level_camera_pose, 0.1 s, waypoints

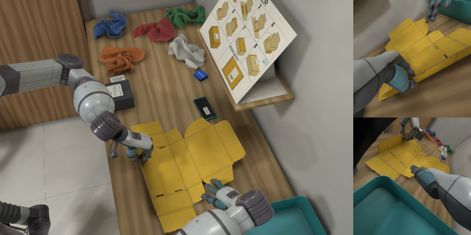R 173 1166 501, 8 99 -8, -40 10 91, 35, tips 72 128 91, 37 177 119, 7 190 125. L -150 1178 737, -10 99 -3, -94 -10 -33, 0, tips 22 -47 152, 30 -64 153, 5 -65 153. Base. Camera 1239, 0 78 63, 100 0 0
R543792375508599492460510591035t500500500i500500500m500500500 L463794434490599497406490467000t500500500i500500500m500500500 B500500500

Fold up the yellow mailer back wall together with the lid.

R543792370497599489471510595034t501500500 L463797434488599496407488467000t503472488i499518492m502509495 B500501500
